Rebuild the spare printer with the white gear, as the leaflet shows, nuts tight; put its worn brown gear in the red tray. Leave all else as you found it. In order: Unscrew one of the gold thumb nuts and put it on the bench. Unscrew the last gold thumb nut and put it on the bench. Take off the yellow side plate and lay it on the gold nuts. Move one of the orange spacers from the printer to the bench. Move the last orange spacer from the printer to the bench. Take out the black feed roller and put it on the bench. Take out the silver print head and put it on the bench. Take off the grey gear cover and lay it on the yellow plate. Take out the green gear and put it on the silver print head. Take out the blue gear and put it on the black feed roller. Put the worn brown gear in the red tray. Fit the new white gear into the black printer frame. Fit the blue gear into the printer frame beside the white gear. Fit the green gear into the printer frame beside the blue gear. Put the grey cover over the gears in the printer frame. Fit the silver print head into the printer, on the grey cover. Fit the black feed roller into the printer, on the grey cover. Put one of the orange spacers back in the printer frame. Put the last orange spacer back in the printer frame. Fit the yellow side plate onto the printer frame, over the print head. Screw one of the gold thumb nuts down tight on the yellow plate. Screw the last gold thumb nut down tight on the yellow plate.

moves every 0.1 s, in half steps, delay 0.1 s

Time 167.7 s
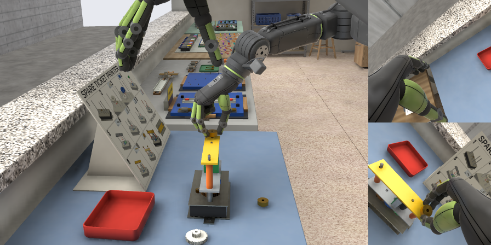C520 R514589493500600500404501470017t516530624i523562625m506561625r490543556l478542551e605531532 L495526390500600500600500495096t515512623i521394624m504394625r487393622l472396602e550511327

R501496498500428500500e487520499
R501496498500426500500
R501496498500418500500
R501496498500412500500
R501496498500404500500t499519494
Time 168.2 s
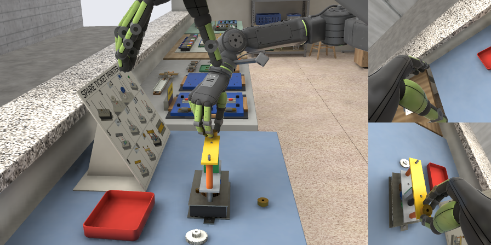C520 R514589493500600501442500418017t516530624i523563625m506561625r490543556l478542551e600534531 L495526390500600499600500495096t515512623i521394624m504394625r487393622l472396602e550511327

R501496498500394500500
R502496497500388500500e402502442
R502496497501386498500
R502496497501386498500
R502498497501386498500e415496417
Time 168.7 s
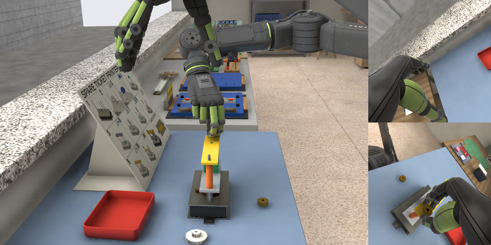C520 R514589493498600499548500412017t516530624i524563626m506562625r490543556l478542551e573537515 L495526390500600499600500495096t515512623i521394624m504394625r487393622l472396602e550511327

R504496498503392499500
R504496498504398498500e447478433
R504496498504410498500e463464445
R504496498504432498500
R503496499503454499500e484484476
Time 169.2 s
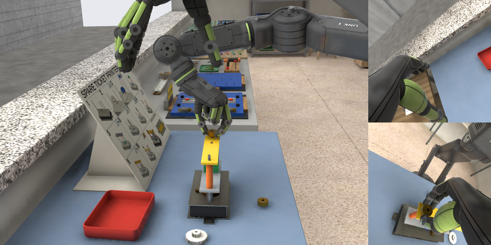C520 R514589493499600499597501475017t515530624i524563625m506562625r490543556l478542551e562531502 L495526390500600499600500495096t515512623i521394624m504394625r487393622l472396602e550511327

R503496499503478499500
Rt499516495m500493497
hold
Rt499512496i499491497m500494498
Rt499508498i499494499m500496499
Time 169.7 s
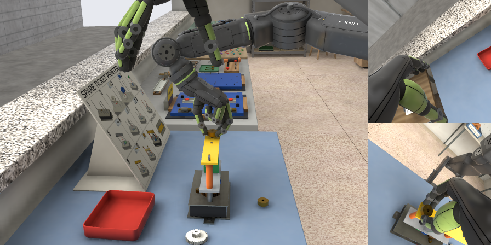C520 R514589493499600499599500489017t514530624i524563625m506562625r490543556l478542551e561529500 L495526390500600499600500495096t515512623i521394624m504394625r487393622l472396602e550511327

R504496498500504500500t500502500i500499500m500499500
R504496498500514500500t501499500i500502500m500501500
R502498497500532500500t501497500i500504500m500503500
R502498497500554500500t501495500i500507500m500507500r500500501l500500501
R503498499502580501500t501495500r500498504l500499504e517508527
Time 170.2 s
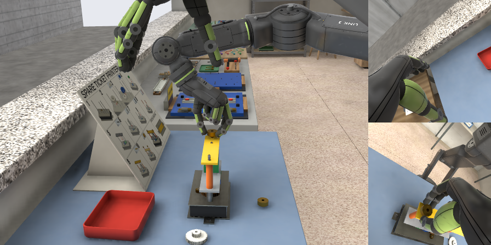C520 R514589493500600499596500472023t515527624i524566626m506565626r490543556l478542551e561530501 L495526390500600500600500495096t515512623i521394624m504394625r487393622l472396602e550511327

R503496499502600501500t500497500i500503500r500499504l501497504
R503496499500608500500r500498507l501499504e551498559
R503496499500608500500
R504496498499608502500r500500504l500500502
R504496498499608502500r500500502l500500502
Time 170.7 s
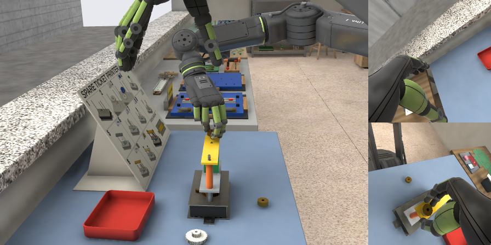C520 R514589493500600501522501403032t515523624i524570626m506570626r490540564l478540556e578530518 L495526391500600499600500495096t515512623i521394624m504394625r487393622l472396602e550511327

R503496499499608502500r500500502
R501496498501606503500l501500502
R502496497501596503500
R502496497501586503500r500500501
R502498497500578500500l500500501e541490513
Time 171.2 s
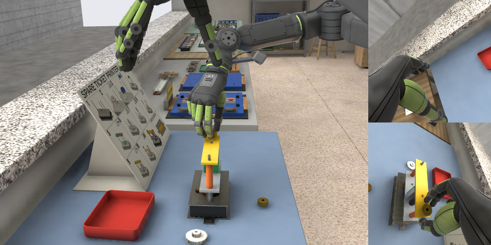C520 R514589494500600501440500420032t515523624i524570626m506570626r490540566l479540558e597531529 L495526390500600499600500495096t515512623i521394624m504394625r487393622l472396602e550511327

R502498497500572500500
R502496497500570500500
R502496497500570500500e510506504
R502496497500570500500e501518503
R503498499500572500500e493516500
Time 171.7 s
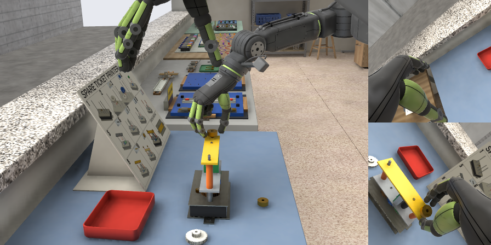C520 R514589493501600500403501475032t515523624i524570626m506570626r490540566l478540559e605529532 L495526390500600499600500495096t515512623i521394624m504394625r487393622l472396602e550511327

R500498500502578501500e477516495
R501496498502588501500
R501496498502598501500
R499496497502604501500
R500498496500608500500
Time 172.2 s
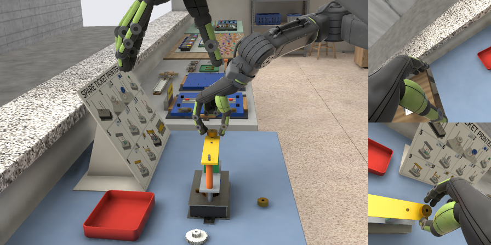C520 R514589494500600500416500554032t515523624i524570626m506570626r490540566l478540559e597531530 L495526390500600499600500495096t515512623i521394624m504394625r487393622l472396602e550511327

R502498497500608500500e411482446
R503498499501610498500e414480438
R503498499501610498500
R504500498501610498500e430482434
R504498498501608498500e440464430
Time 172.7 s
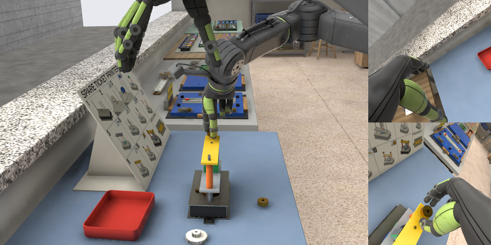C520 R514590493500600499503501600032t515523624i524570626m506570626r490540566l478540559e575528516 L495526390500600499600500495096t515512623i521394624m504394625r487393622l472396602e550511327

R501492498501608498500e450476436
R504496498500608500500e460492447
R504498498502598501500
R501498498500570500500e477494465
R503498499500544500500e481466458
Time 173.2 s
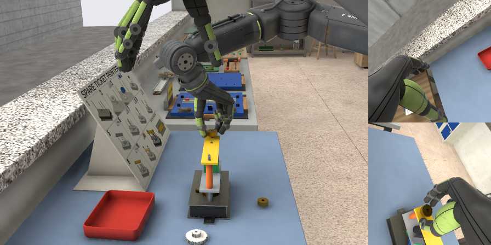C520 R514590493500600500584500554032t515523624i524570626m506570626r490540566l478540559e563524501 L495526390500600499600500495096t515512623i521394624m504394625r487393622l472396602e550511327

R501492498502524501500e489466465
R504494498500508500500e493490484
Re498502496
hold
Rt500505500i500494500m500494500
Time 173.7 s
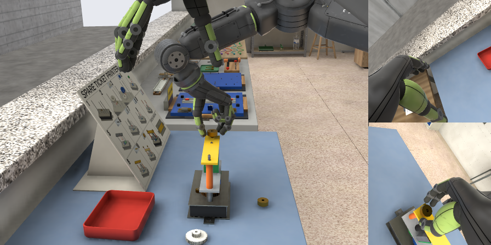C520 R514589493500600500591500540032t515523624i524570626m506570626r490540566l478540559e561518495 L495526390500600500600500495096t515512623i521394624m504394625r487393622l472396602e550511327

R501498498500498500500
R501498498500496500500t500505500i500493500m500494500
R504498498500494500500t500504500i500493499m500494499
R504498498500494500500t500504500i500493499m500494499
R503498499500494500500t500502499i500498499m500498499
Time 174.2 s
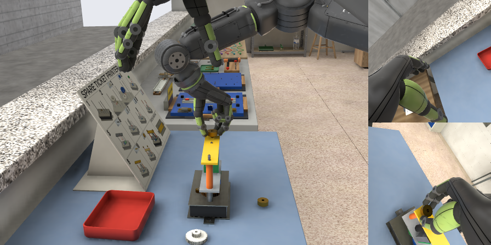C520 R514589493500600500590500543020t515528625i524562626m506563626r490540566l478540559e561518495 L495526390500600500600500495096t515512623i521394624m504394625r487393622l472396602e550511327

R501498498500492500500t501510497i499496498m500496498r500500498l501500499
R501498498500484500500t501518494i498493497m500493496r500500497l501500497
R501498498500474500500t501521493i498491497m500491496
R503496499499452502500t501519494i498490497r500500497
R504496498499430502500r500500497l500500498e519472511
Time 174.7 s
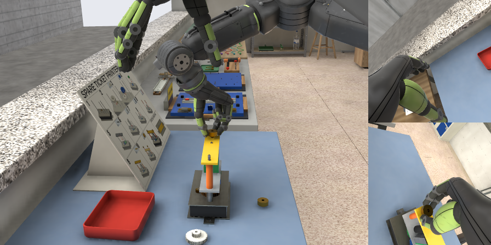C520 R514589493500600499581500559017t516530624i524561625m506562625r490540564l479540557e561517496 L495526390500600500600500495096t515512623i521394624m504394625r487393622l472396602e550511327

R504496498500410500500l500500498e527480528
R503498499500396500500r500500497l500501498e538504554
R503498499500390500500e550516568
R503498499500388500500t500519494r500501497l500501498e558526573
R503498499500388500500e566536576
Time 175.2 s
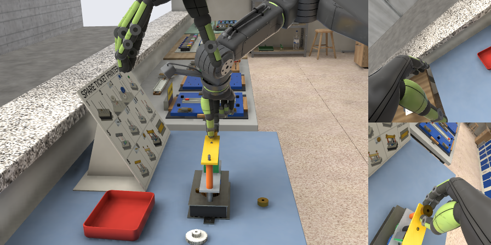C520 R514589493501600500501500600017t516529624i523561625m506562625r490540560l479541554e571515507 L495526390500600500600500495096t515512623i521394624m504394625r487393622l472396602e550511327

R503498499500388500500e576542575
R503496499499390502500i499491497r500501498l500501498
R503496499499390502500
R502496501500396500500
R502496501500402500500t499519494r499501499
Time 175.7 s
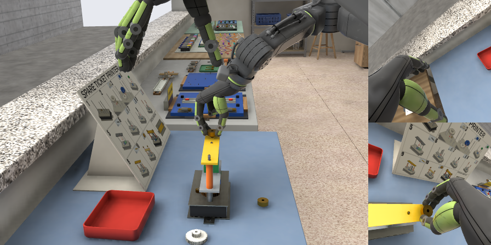C520 R514589493501600501414500550017t516530624i524561625m506562625r490542557l478542551e593525527 L495526391500600500600500495096t515512623i521394624m504394625r487393622l472396602e550511327

R502496501497412501500
R502496501497422501500e537510513
R502496501499426502500
R502496501500428500500
R499496502498430499500e494518501
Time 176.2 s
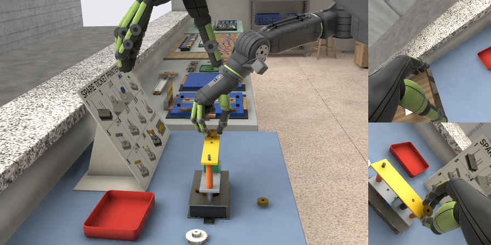C520 R514589493500600501404500473017t515530624i524561625m506562625r489542556l478542551e605530532 L495526390500600499600500495096t515512623i521394624m504394625r487393622l472396602e550511327

R499496502498430499500e482528498
R501498503498426499500
R500498500498418499500
R500498500498412499500
R500498500498404499500
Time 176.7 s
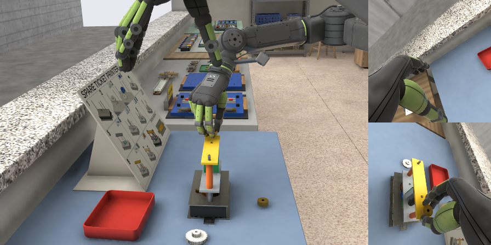C520 R514589493499600502446501416017t515530624i524561625m506563625r489542556l478542551e599535531 L495526390500600500600500495096t515512623i521394624m504394625r487393622l472396602e550511327

R500498500498396499500
R498498499499390497500e398500437
R499498497499388497500
R501498498499388497500
R501498498499388497500e418500419
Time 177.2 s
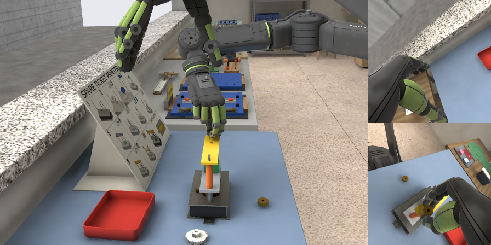C520 R514589493498600500544501410017t515530624i524561625m506563625r489542556l478542551e576536518 L495526390500600499600500495096t515512623i521394624m504394625r487393622l472396602e550511327

R502498497499394497500
R502496497501402498500t502518494m499490496e452474437
R502496497501416498500e464460448
R502496497501438498500
R502496497501462498500e488488478
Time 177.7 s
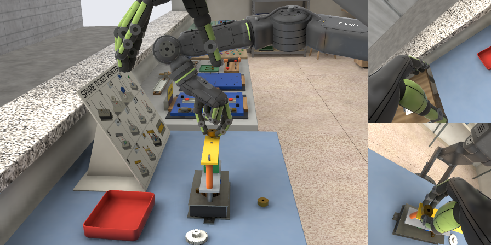C520 R514589493499600499598501478017t515530624i524561625m506563625r489542556l478542551e562531502 L495526390500600499600500495096t515512623i521394624m504394625r487393622l472396602e550511327

R502498497500484500500
R502498497500496500500
hold
hold
hold
R505476496500508500500e499484494
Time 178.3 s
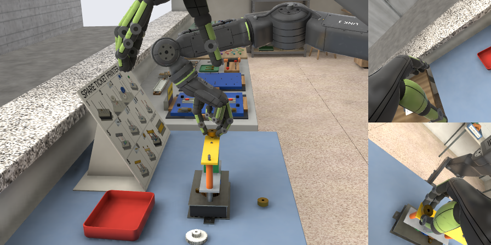C520 R514589493500600499600500490017t515530624i524561625m506563625r489542556l478542551e561529500 L495526391500600499600500495096t515512623i521394624m504394625r487393622l472396602e550511327

R507456497500520500500t502516495e505468496
R515456495500554500500t502515496i498492498m500491497e518474516
R524470496500588500500t502514496m500492497e537488546
R528484496500606500500i498493498
R530492497500612500500
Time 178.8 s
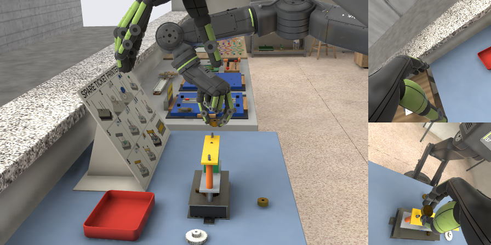C520 R516582492499600500588500453017t515530624i524561625m506563625r489542556l478542551e566524505 L495526390500600500600500495096t515512623i521394624m504394625r487393622l472396602e550511327

R530496497498612499500t501514496m500493497e596524589
R526496495497612501500e607522582
R528498493499612502500
R529500492500612500500
R528502493499604502500
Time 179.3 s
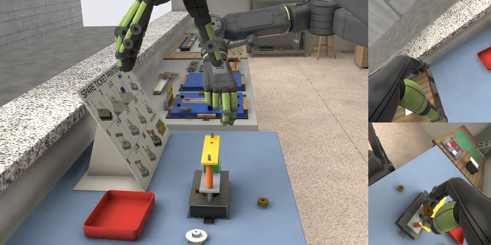C520 R524581492500600500503500400017t515530624i523561625m506563625r489542556l478542551e593527527 L495526391500600499600500495096t515512623i521394624m504394625r487393622l472396602e550511327

R526506495499594502500
R525510494499588502500
R524514491499582502500
R526516492499578502500
R530536493499572502500
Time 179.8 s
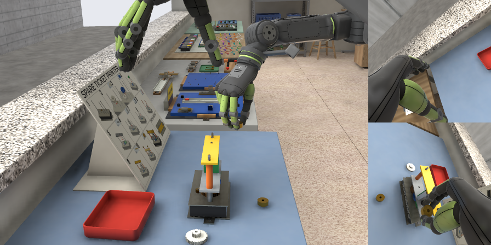C520 R530584491499600500424499435017t515530624i523561625m506563625r489542556l478542551e618536535 L495526390500600499600500495096t515512623i521394624m504394625r487393622l472396602e550511327

R537566492500564500500
R540586492500548500500
R537592492499532502500
R535590493500522500500
R528584493500514500500
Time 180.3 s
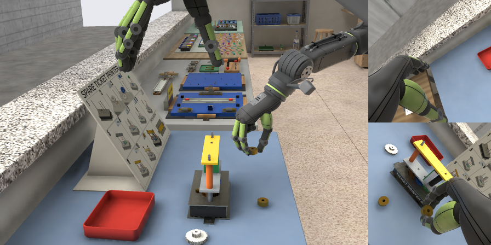C520 R539603489498600500402498481017t515530624i523561625m506563625r489542556l478542551e627542536 L495526390500600499600500495096t515512623i521394624m504394625r487393622l472396602e550511327

R518568494502508501500
R509552496502504501500
R504532498500502500500
hold
hold
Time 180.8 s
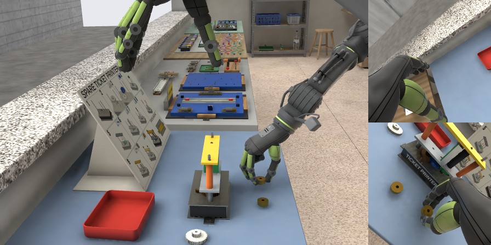C520 R543621489498600500401498489017t515530624i523561625m506563625r489542556l478542551e623542536 L495526390500600499600500495096t515512623i521394624m504394625r487393622l472396602e550511327

R503496499
hold
hold
R498496499
hold
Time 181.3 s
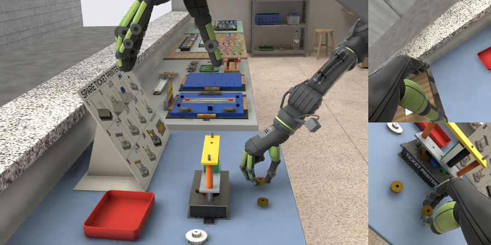C520 R543621489498600500401498489017t515530624i523561625m506563625r489542556l478542551e623542536 L495526390500600499600500495096t515512623i521394624m504394625r487393622l472396602e550511327

hold
R504498498
R505504496
R505512496499500502500
R502512497
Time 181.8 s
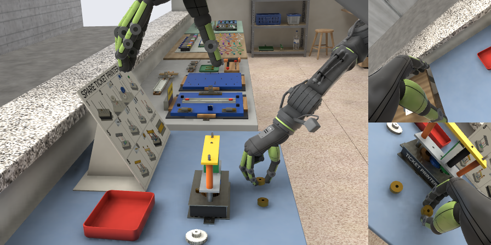C520 R543622489498600500401498489017t515530624i523561625m506563625r489542556l478542551e623542536 L495526390500600499600500495096t515512623i521394624m504394625r487393622l472396602e550511327

R502510497
hold
hold
hold
Rt500507498i500497499m500497499
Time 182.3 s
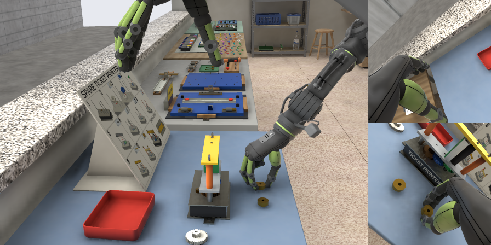C520 R543624488497600500401497489017t515530624i523561625m506563625r489542556l478542551e621542536 L495526390500600499600500495096t515512623i521394624m504394625r487393622l472396602e550511327

Rt500501500i500499500m500499500
Rt500498500i500502500m500502500
Rt500496500i499504500m500504500
Rt500490500i500513500m500511500r500499502l500499501
Rt500485500i500517500m500515500r501497503l500500503
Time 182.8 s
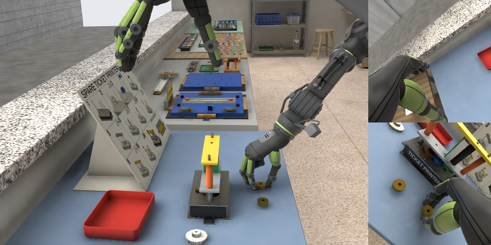C520 R543624488497600500401497489022t515527624i523563626m506565625r489542556l478542551e621542536 L495526390500600499600500495096t515512623i521394624m504394625r487393622l472396602e550511327

Rt500490500i500513500m500511500r500499506l500499504
Ri500506500r500499504l501497504
Rr500500503l501498505
Rr500500502
R501486498i500499500r500500502
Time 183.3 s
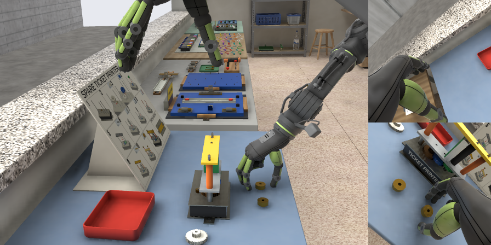C520 R543624488497600500401497489049t515515624i523579626m506579626r490540562l478539556e621542536 L495526390500600499600500495096t515512623i521394624m504394625r487393622l472396602e550511327

R501468498r500500502l500500502
R501446498r500500502
R501426498r500500502
R498416496500502500500
R490414494r500500501
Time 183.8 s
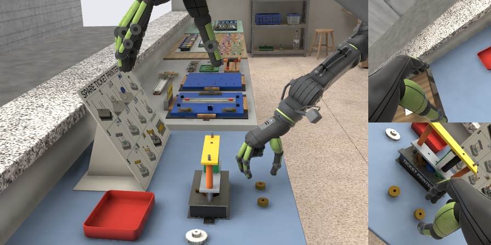C520 R543613488497600500401497489049t515515624i523578626m506579626r490540565l478539560e627543536 L495526390500600499600500495096t515512623i521394624m504394625r487393622l472396602e550511327

R472418488501504498500
R451426480501510498500
R436430475501514498500
R430432473501514498500
R428432472501514498500e411464481
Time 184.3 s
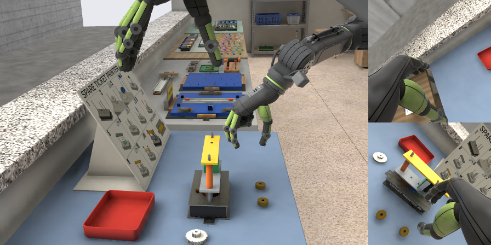C520 R534592485498600500400498496049t515515624i523578626m506579626r490540566l478539560e617537535 L495526390500600499600500495096t515512623i521394624m504394625r487393622l472396602e550511327

R429432471500514500500
R435446472500512500500
R442470476500510500500
R458502484500508500500
R484530492502504501500
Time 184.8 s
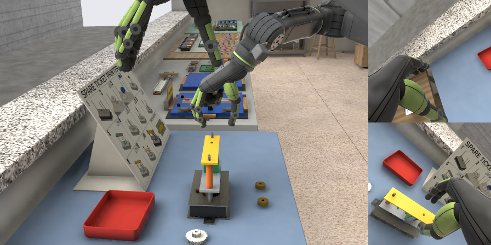C520 R515578478500600500400500508049t515515624i523578626m506579626r490540566l478539560e596528529 L495526390500600499600500495096t515512623i521394624m504394625r487393622l472396602e550511327

R499542497
R503540499
R503528499
R504512498
hold
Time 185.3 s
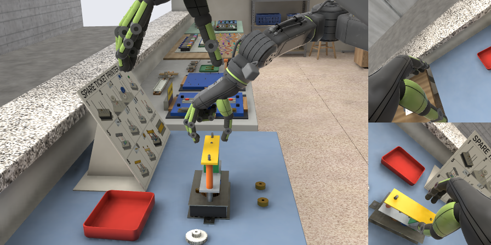C520 R512587477500600501401500510049t515515624i523578626m506579626r490540566l478539560e592531527 L495526391500600499600500495096t515512623i521394624m504394625r487393622l472396602e550511327

hold
hold
R503510499
R503524499
R501524498
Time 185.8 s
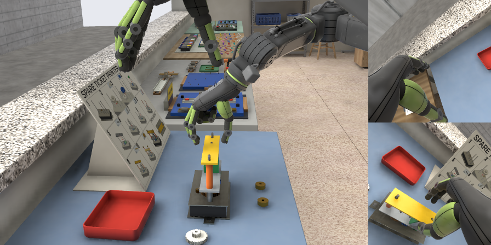C520 R512589477499600501401499510049t515515624i523578626m506579626r490540566l478539560e592532527 L495526390500600500600500495096t515512623i521394624m504394625r487393622l472396602e550511327

R501516498
R502508497
hold
hold
hold
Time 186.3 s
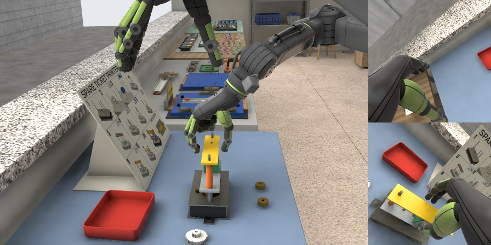C520 R512593477500600501401499510049t515515624i523578626m506579626r490540566l478539560e592533527 L495526390500600499600500495096t515512623i521394624m504394625r487393622l472396602e550511327

Rt500505500i500494499m500494499
hold
Ri500495500m500495500
Rt500504500i500496500m500496500
Rt500504500i500496500m500496500
Rt500504500i500495500m500495500
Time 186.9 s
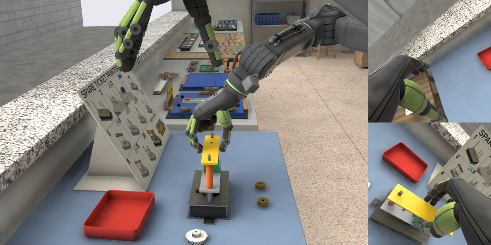C520 R512593477499600501401499510035t515521624i523571625m506571625r490540566l478539560e592533527 L495526390500600499600500495096t515512623i521394624m504394625r487393622l472396602e550511327

Rt500499500i500496500m500496500
Rt500503500i500499500m500499500
Rt501510498i500497499m500498499r500500498l501500498
Rt502518496i499494498m500495498r500500497
R504488498t502518496i499493498m500493497l501501497
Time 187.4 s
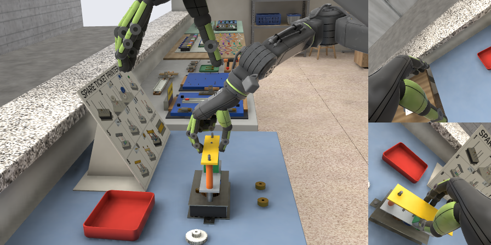C520 R512593477499600501401499510032t515522624i524569625m506570625r490540565l479539559e592533527 L495526390500600499600500495096t515512623i521394624m504394625r487393622l472396602e550511327

R503466499t501517496i499491498m500491497r500500497e501484498
R503446499r500500497l501500497
R507438497l500500498
R525462497r500500497l500500498
R556506501l500500498
